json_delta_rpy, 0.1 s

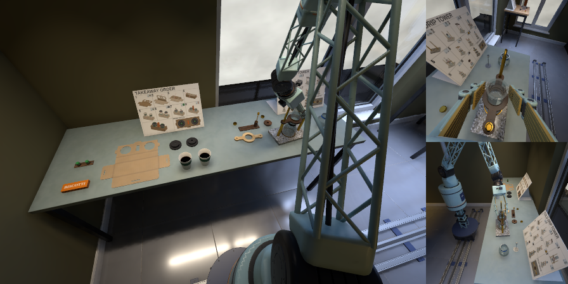R 727 -501 208, 14 -65 -75, -98 -21 0, 72. Base. Camera 56 191 847, 64 -16 -75, -24 -97 0

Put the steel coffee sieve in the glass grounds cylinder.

{"arm": {"position": {"x": -0.2, "y": 7.3, "z": 11.0}, "grip": 0.39}}
